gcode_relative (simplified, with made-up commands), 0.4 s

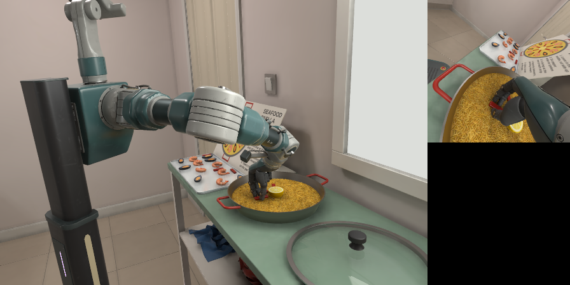R 318 -391 44, 0 1 -100, 51 86 1, 12, tips 15 31 125, 23 58 125, 6 57 126, -10 43 56, -22 42 51. Base. Camera -451 -848 475, 75 61 -27, 61 -79 -7

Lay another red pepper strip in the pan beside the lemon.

G91 G1 X13.8 Y24.9 Z30.3 A0.0 B0.0 C0.0 S19.2
M100 (thumb) -0.2 -2.8 0.3
M100 (index) -0.1 3.7 -0.1
M100 (middle) 0.0 5.8 0.0
M100 (ring) 0.3 -1.4 3.8
M100 (little) -0.5 0.4 3.0
